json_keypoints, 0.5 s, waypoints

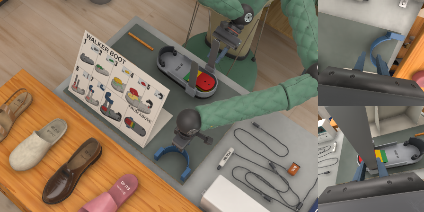R 523 131 146, 81 -14 -57, -17 -99 0, 31. L 910 212 99, 0 0 -100, 99 -15 0, 30. Camera 1565 444 1673, -42 -22 -88, -51 86 2
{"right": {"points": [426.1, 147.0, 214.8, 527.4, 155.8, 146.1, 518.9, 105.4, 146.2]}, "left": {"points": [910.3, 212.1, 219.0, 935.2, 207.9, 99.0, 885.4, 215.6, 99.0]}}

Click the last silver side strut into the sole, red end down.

{"right": {"points": [426.4, 146.3, 218.8, 526.1, 147.3, 149.7, 520.2, 111.8, 150.0]}, "left": {"points": [909.4, 212.0, 220.4, 934.5, 207.7, 100.4, 884.6, 215.5, 100.4]}}
